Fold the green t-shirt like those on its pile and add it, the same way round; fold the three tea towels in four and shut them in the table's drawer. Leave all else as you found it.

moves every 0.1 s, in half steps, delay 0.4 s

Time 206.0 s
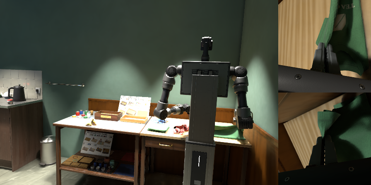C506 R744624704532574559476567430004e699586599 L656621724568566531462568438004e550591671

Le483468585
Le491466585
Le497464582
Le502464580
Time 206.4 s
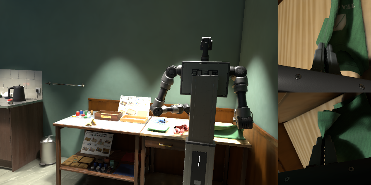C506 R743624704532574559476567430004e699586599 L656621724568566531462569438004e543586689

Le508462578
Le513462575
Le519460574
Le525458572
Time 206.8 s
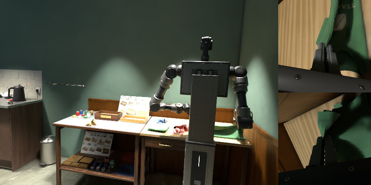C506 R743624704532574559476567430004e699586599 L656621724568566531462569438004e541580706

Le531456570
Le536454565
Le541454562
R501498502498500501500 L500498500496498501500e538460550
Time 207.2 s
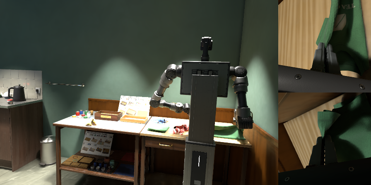C506 R743625704532574559476567430004e699586599 L656621724568566531462569438004e543572722

R501498504496498501500 L499496504494494502500e522476529
R500494506492498500500 L500492508488490503500
R500492508490498501500 L502492508485486504500
R501490510488496501500 L503488512483484505500
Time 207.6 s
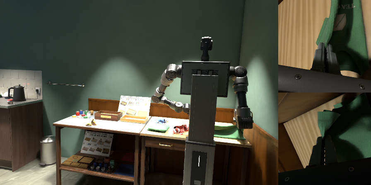C506 R743624704532574559476567430004e699586599 L656621724568566531462569438004e550563735

R503492512488496501500 L503488512481482505500
R503492512486496502500 L503488512481482505500
R501492512486496502500 L501490510481482505500
R504494514486498502500 L502492516483484506500
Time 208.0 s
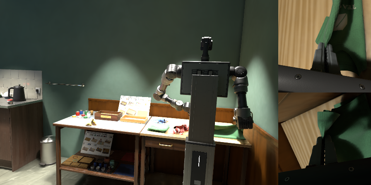C506 R744623706531576556476564427004e700587602 L656620725565569531465563431004e554558740

R503498518484498502500e488516563 L504498522482486509500
R505506526482500503500e487516578 L506508530481488513500
R507512533478500504500e497514583 L508516537482492517500
R510518539476500504500e512510584 L509522543482494519500
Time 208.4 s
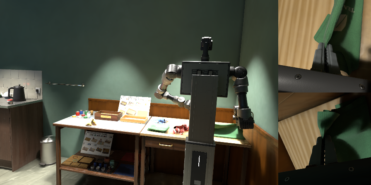C506 R744622708529582550478557420004e705589608 L656617728559575529473553419004e557554744

R510516539476500504500e521504581 L511522543482494519500
R509518535476502504500 L508524539480494520500
R506520531477502506500 L509524533480496518500
R505522528475500507500 L506528530479498516500
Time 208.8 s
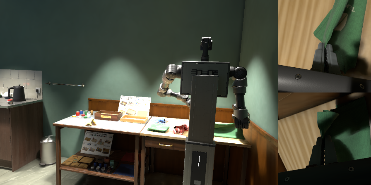C506 R745622713527588540478546414004e704592622 L658618733551583524476540412004e565549749

R505524526475500507500 L506528530479498516500
R506526523475500507500 L505530528479498516500
R506526523475500507500 L507530525479500516500
R506524521475500507500 L508528523479500514500
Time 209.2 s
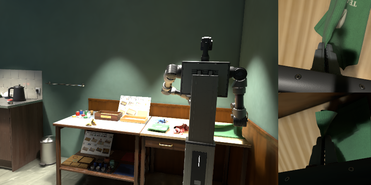C506 R747627720525594524476530408004e710593637 L660623742538591514476525406004e574545752

R505522517475500507500 L506528521479500514500
R504524515475500507500 L503530518476500512500
R503524512477500506500 L502532514476500512500
R503526510477500506500 L503532510476500512500e571492479
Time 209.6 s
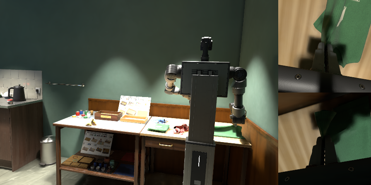C506 R748632726520598506475511404004e714590651 L661630748528596500475507404004e583543752

R501526510475500507500 L502532508478500512500e586492473
R503520510479500506500 L503526510480500509500e590496464
R502514506485500504500 L502520508486500508500e586500459
R501508502490500503500 L502510506491500504500e561498463
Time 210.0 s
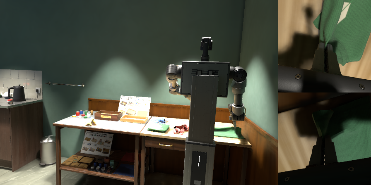C506 R750637729515598489475493403004e718587662 L662636751519597484475489404004e595543749

R500502500 Le532498481
hold
L498500501
hold
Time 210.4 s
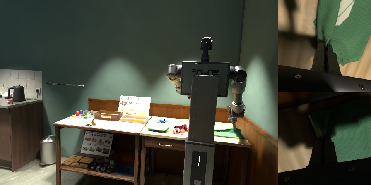C506 R750642731511596474475478406004e722582672 L663642753512595470476473407004e613542743

hold
hold
hold
L499500498
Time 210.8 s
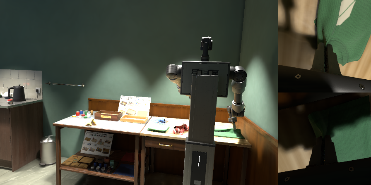C506 R750642731511596473475476406004e722581673 L663642753512594469476472407004e617542740

L497500497
hold
hold
L500500500
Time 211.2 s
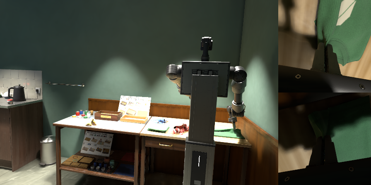C506 R750642731511596473475476406004e722581673 L663642753512594469476472407004e617542740

hold
hold
hold
hold
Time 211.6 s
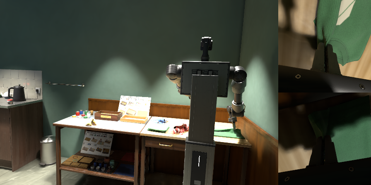C506 R750642731511596473475476406004e722581673 L663642753512594469476472407004e616542741

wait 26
R501500502498500501500 L499500504
R502500506494500502500 L501502510
R505500511492500502500 L502504516
R506500515490500503500 L506500521
R506498515490500503500 L511496528502500499500
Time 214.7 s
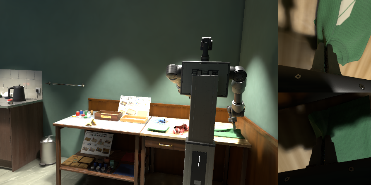C506 R750642731511596473475476406004e722581673 L663642753512594469476472407004e616542740

R504498514492500502500 L510496529
R503498510494498502500 L503500520
R502498508494498502500 L499500513e497498505
Le497496505
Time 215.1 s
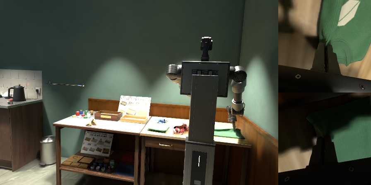C506 R751642733509594467476470408004e724578678 L663642757512594468476472407004e623543735

hold
hold
hold
hold
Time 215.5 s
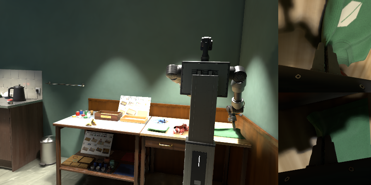C506 R752642735509592463477465409004e726574683 L664642761512594469476473407004e625542734

R498502501 L498502501
R498514501e501514502 L500514500e501512502
R500526500e500528500 L500526500e501526502
R502530499e500534500 L500530500e501532502
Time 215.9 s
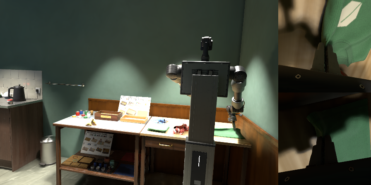C506 R752642735508592463477465409004e726574684 L664642761512594469476473407004e625542734

R501520502e500522500 L501520502e501520502
R500508500e500510500
hold
hold
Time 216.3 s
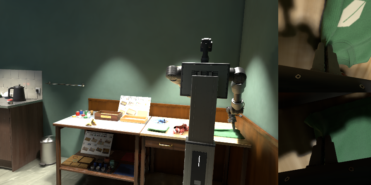C506 R752646735508592463477465409004e726576684 L664646761512594469476473407004e625545734

hold
hold
hold
hold
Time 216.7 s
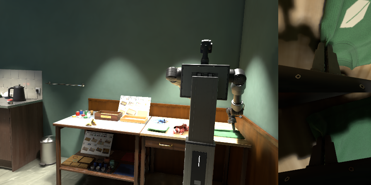C506 R752647735508592463477466409004e726580684 L664648761512594469476473407004e625548735

hold
R499498502500500500510 L500498500501500502510
R501498504500500500517 L501498504501500502517e499494504
R502498506 L502498506500500500500
R502498506500500500510 L499498504500500500511
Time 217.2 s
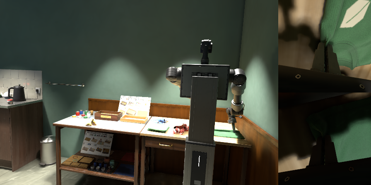C506 R752648735508592463477465409004e726579684 L664648761512594469476473407004e625548735

R500498508 L501498502
R502498506 L501498504
hold
hold
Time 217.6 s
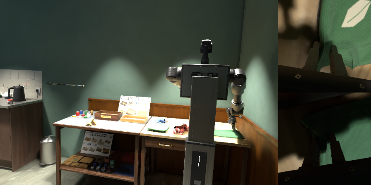C506 R752647736508592463477465409021e726579685 L665647762511595470476473407021e624547735

hold
hold
hold
hold
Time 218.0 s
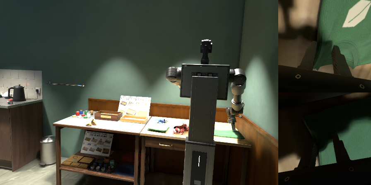C506 R752647737508592463477465409031e727578686 L665647762511595470476473407031e625547735

L501500502
hold
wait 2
R498498501 L498498501
R498490501e501488502 L498488501e495486505
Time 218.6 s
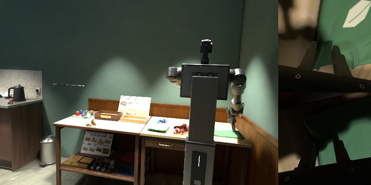C506 R752647737508592463477466409031e727578686 L665647763511595469476473407031e625547735

R500474500e501472502 L500474500e497472505
R500462500e501460502 L499462498e498462501
R500464500e500462500 L499464496e499466498
R499474498e500474500 L499474498e500476500
hold
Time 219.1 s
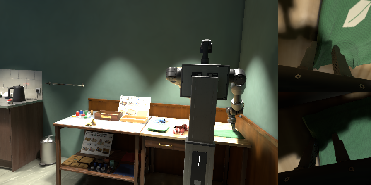C506 R752646737508592463477465409031e727577686 L665646763511595469476473407031e625546735

L500500500
R501502502
hold
hold
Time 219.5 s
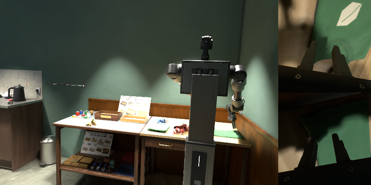C506 R752639737508593463477466409031e727570686 L665639762511595470476473407031e625539735

R495496497502494501497 L498496494503494497497e473478532
R492494494507488502500 L499490490509488496500
R487494489509482502500 L501478489517482494494
R484492488511476503490 L503470487521478492490
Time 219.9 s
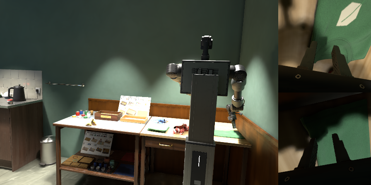C506 R752639737508592463477465409031e727570686 L665639763511595469476473407031e624539735

R484490486513474503500 L503464489522474490500
R485490483514474505495 L504466484522474490495
R485492483512474505500 L506468482522474490500
R486492487512474505496 L506470482522476490496
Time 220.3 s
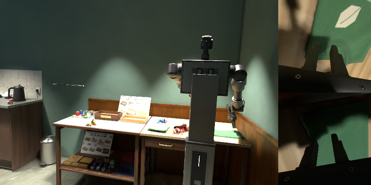C506 R751639736510594467484469406028e725573682 L665638761516596476483479404023e614534745

R486492487513474503500 L502472483522474490500
R484490488513474503500 L500472485523474492500
R482490486511472503500 L500470484523474492500
R484490486511474503493 L502470483521476492493
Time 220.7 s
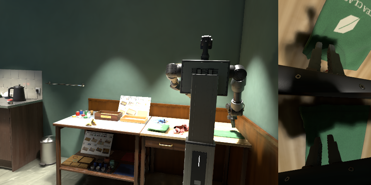C506 R748636733512597479504478403013e720580673 L666631758525597496500496400013e596532753

R489494488509480504500 L500476485517480494500
R492496494507486502500 L500484492513488495500
R497498497 L501492498507494496500
L500498500
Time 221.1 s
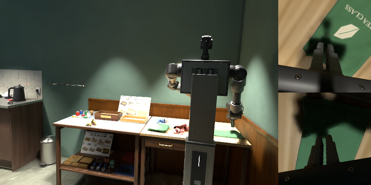C506 R744634731513599490523487404007e714584666 L666625755530594517519512403007e590532755

R498500501500500500500
hold
hold
hold
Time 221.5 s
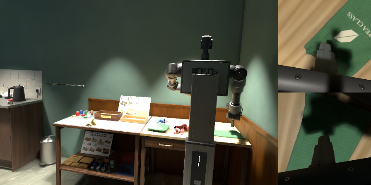C506 R743633729512599497534493406000e710586662 L666621753531590529530520407000e589533754

R498500501501496502500
R496504501501490504500
R494506500501482504500e496506491
R491508498503476503500
R489510499503470505500e492508479
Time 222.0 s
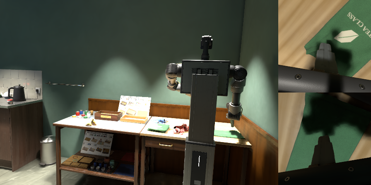C506 R742633729512599497534493406000e710586662 L666621753531590529530520407000e589534754

R487512499505464505500e491506475
R489514499505460503500e491508473
R491514498507458502500e489508472
R493514496508454500500e486508471
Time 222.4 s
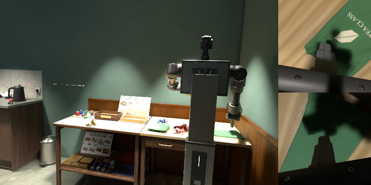C506 R741634729510599499545495411000e709587660 L666621753531590529530520407000e589534754

R495512495510454497500e486506471
R496512493509456496500e488508470
R498508494509458494500e489506472
R500508494506460492500e491506473 L500500500
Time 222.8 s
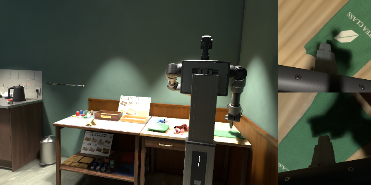C506 R739637729506600505568500426000e707588655 L666621753531590529530520407000e589534754

R502508491506466490500e491504475
R504506491504472493500e492504477
R502504493504476493500e495502483
R503502495503484495500
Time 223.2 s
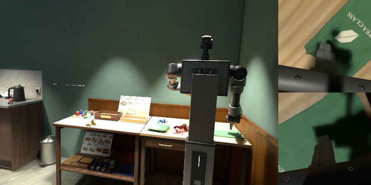C506 R738639728506599512585502448000e704590650 L666621753531590529530520407000e589534754

R501500498501492496500
R501500498499496498500
hold
hold
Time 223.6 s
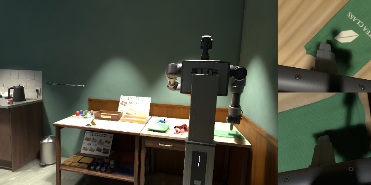C506 R739641726508598518596498471000e702590645 L666621753531590529530520407000e589534754

hold
L503500497
L516498490499500496500
L538496478497500488500e503524489
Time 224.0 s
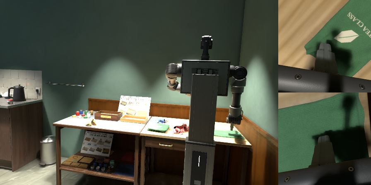C506 R739641726509598519597496475000e703590644 L666621753531590529530520407000e589534754

L561492463495500481500e503542479
L579486453493498475500e505556470
L594476449492494469500e506568459
L599468451493488465500e505580449
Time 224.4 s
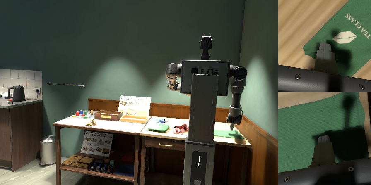C506 R739641726509598519597496475000e703590644 L668621751533590529530519407000e590534754

L596462463493482465500e502586437
L581460477491474465500e501590425
L559464497488466470500e497590416
L531476515486460477500e495590408
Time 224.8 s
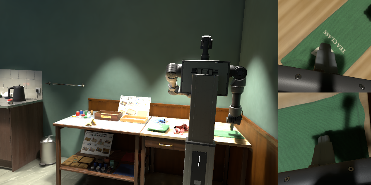C506 R739641726509598519597496475000e703590644 L685617742548584525535508407000e591545748

L503494528484456486500e493584401
L472518536481452492500e490574397
L449540534477452500500e488564398
L427560527475454507500e486554400
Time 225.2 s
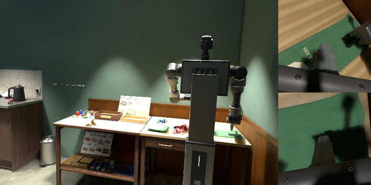C506 R739641726509598519597496475000e703590644 L700610738560574530553491416000e592563733

L415570516474458511500e488544406
L412574502474462513500e488534416
L416572493474468513500e488526429
L430558487480476511500e490518447
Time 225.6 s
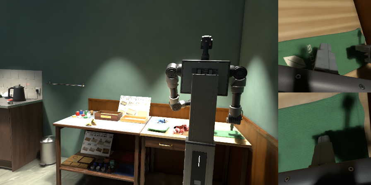C506 R739641726509598519597496475000e703590644 L694614745551577537577478440000e591578712

L447544487484484510500e492512461
L468526490491490506500e496506478
L486510495e498502492
Le498500501
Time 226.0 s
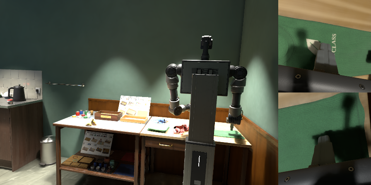C506 R739641726509598519597496475000e703590644 L677629745536588532590476465000e588586694

hold
hold
R500504500 L500506500
R500518500e496518501 L500518500e500518500
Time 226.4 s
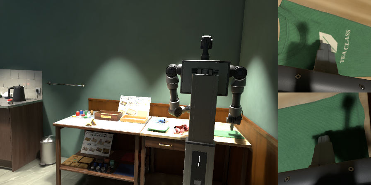C506 R739641726509598519597496475000e703590644 L671633743531591529593477472000e587588688

R500532500e496534501 L500532500e500534500
R498540501e496544501 L500538500e500544500
R500532500e500536500 L501532502e500536500
R500520500e500522500 L500520500e500522500
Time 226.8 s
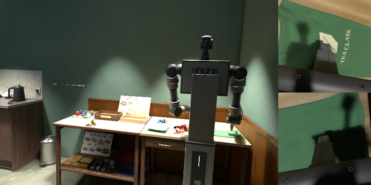C506 R739642726509598519597496475000e703590644 L671634744531591529593478472000e587588689

Le500506500
hold
hold
hold
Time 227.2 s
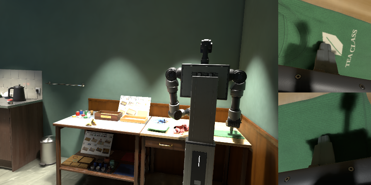C506 R739649726509598519597496475000e702598645 L671641744531591529593478472000e587595689

hold
L500504500
L499508498
R498502499 L499512498
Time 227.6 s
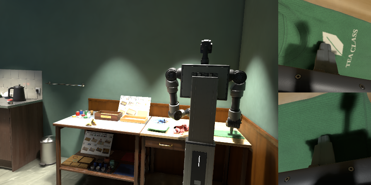C506 R739649726509598519597496475000e702599645 L671642744531590530593478472000e587596689

L498512499498500501500
R499502498 L498512499
R499502498 L499512498
L499512498
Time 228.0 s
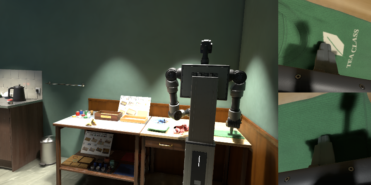C506 R739649726509598519597496475000e702599645 L671643743531591529593478472000e587596688

R499502498 L499510498
R499502498 L499510498
L499512498
R498502501 L499514498
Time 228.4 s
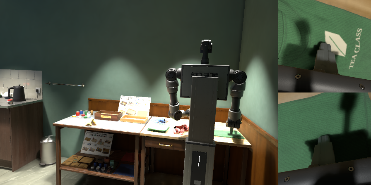C506 R739650725509598519597496475000e702599644 L671646743530591529593478472000e587596688

R500502500 L499510498
hold
hold
hold
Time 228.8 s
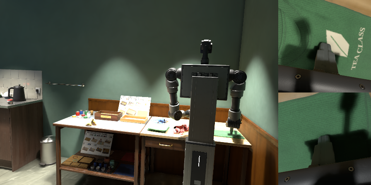C506 R739650725509598519597496475000e702599644 L671648743530591529593478472000e587596688

hold
R500502500 L500502500
L500504500
R500502500 L500504500
R498502501
R498504501 L500502500
R500504500 L500504500
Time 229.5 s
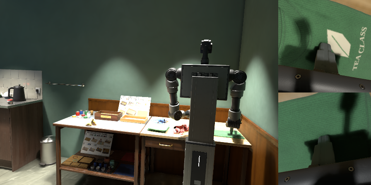C506 R739651725509598519597496475000e702599644 L671649743530591529593478472000e587596688

L500504500
R500502500 L500504500
R500504500
L500502500
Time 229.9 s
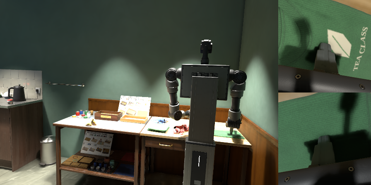C506 R739651725509598519597496475000e702599644 L671650743530591529593478472000e587596687

R500502500 L500502500
R500502500 L500504500
R499504498 L500504500
hold
